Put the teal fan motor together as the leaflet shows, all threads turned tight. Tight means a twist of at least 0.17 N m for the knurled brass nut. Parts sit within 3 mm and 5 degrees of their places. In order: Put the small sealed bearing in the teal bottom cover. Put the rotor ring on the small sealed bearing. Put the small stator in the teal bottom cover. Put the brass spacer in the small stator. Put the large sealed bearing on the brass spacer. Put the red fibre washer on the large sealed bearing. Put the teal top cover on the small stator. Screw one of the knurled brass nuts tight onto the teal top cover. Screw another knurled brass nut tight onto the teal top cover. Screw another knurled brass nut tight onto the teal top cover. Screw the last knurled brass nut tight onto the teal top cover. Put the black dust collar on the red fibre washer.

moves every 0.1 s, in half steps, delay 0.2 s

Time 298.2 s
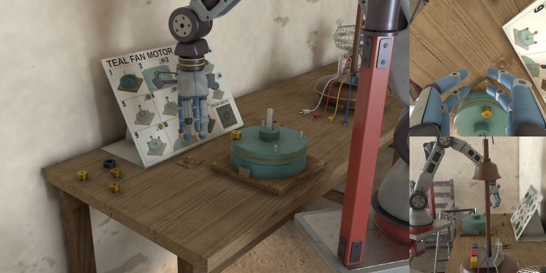C522 R489604501501600500471500596034t518475646i518525646m482524647r482476646e559486465

R396534473500398500500
R392538472501400501500
R392542472500410503500
R399542473499424501500
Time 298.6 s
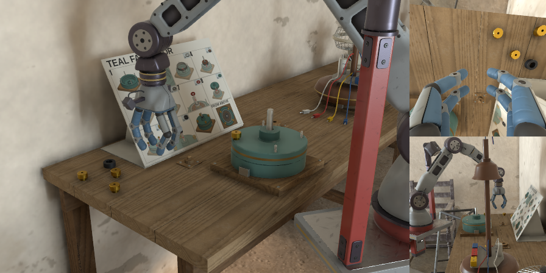C522 R464612494501600500410501543034t518475646i518525646m482525647r482475647e539499466

R422536478500450500500
R450528486501474501500
R477516495500490503500
hold
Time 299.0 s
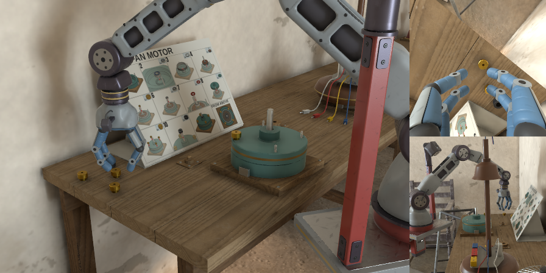C522 R448619489501600500400501506034t518475646i518525646m482525647r482475647e527510466

R500500500
R500500500
hold
R500508500
R499516501
